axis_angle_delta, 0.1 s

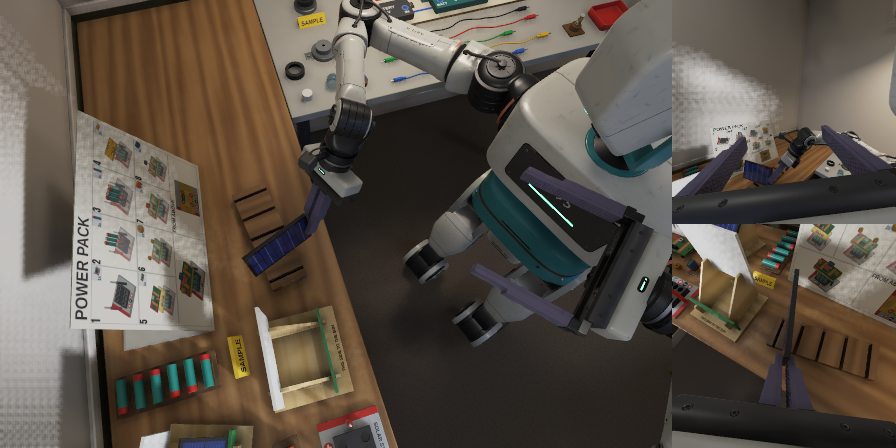R 476 -275 112, 48 14 -86, 4 -99 -14, 7. L 339 -9 437, 37 -93 -2, -90 -37 23, 128. Base. Camera 631 16 895, -24 -31 -92, -80 59 1

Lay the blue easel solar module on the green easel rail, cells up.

right position: -0.2 1.4 3.0; rotation: 0.57 0.05 0.82 16.5; gripper: 0.0
left position: 0.0 0.0 0.0; rotation: 0.34 0.35 0.87 0.1
base: 0.0 0.0 0.0
